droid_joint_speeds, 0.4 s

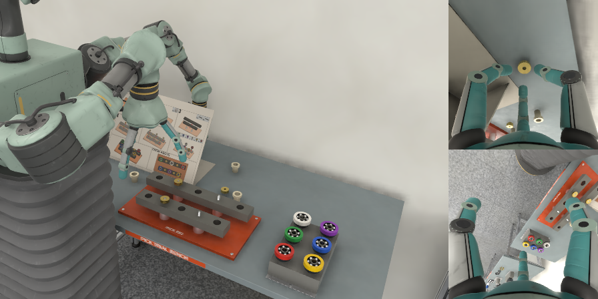R joints 103 11 -74 106 -119 130 142, 383 14 446, 0 0 -100, 0 100 0, 142, tips 0 -82 147, 71 41 147, -71 41 147. L joints 48 96 -113 71 -59 39 31, 126 730 59, 0 0 -100, 0 100 0, 43, tips 0 30 147, 25 -15 146, -25 -15 147. Torso joints 495. Base. Camera 880 -659 971, -35 78 -52, 89 45 6

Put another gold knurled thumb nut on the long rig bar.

[0.00, 0.00, 0.00, 0.00, 0.00, 0.00, 0.00, 0.00, 0.000, 0.000, 0.000, 0.000, 0.000, 0.000, 0.000, 0.000, 0.000, -0.07, -0.23, -0.19, -0.23, 0.49, -0.15, -0.26, 0.73, 0.000, -0.010, 0.000, -0.005, 0.005, 0.000, 0.010, 0.004, 0.000, 0.000, 0.000, 0.000, 0.000]
